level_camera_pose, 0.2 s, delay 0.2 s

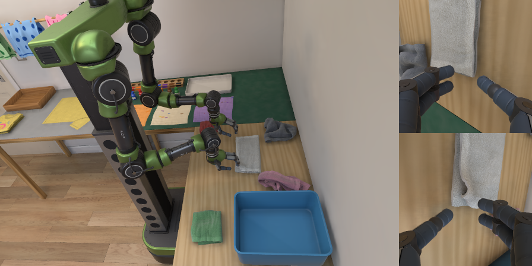R -8 1007 859, 60 79 12, 79 -61 8, 33, tips 0 -25 146, 12 25 147, -12 25 147. L 13 1007 1094, 59 79 -17, -77 62 15, 31, tips 0 24 146, 12 -23 147, -12 -24 147. Base. Camera 1062, -11 66 74, 99 17 0
R498752465560579512579439508033t500500500i500500500m500500500 L503752524559579483423562515031t500500500i500500500m500500500 B500500500

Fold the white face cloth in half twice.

R499748467557582505581445481044t500494500i500506500m500506500 L499746527563575481427566518031i500501500
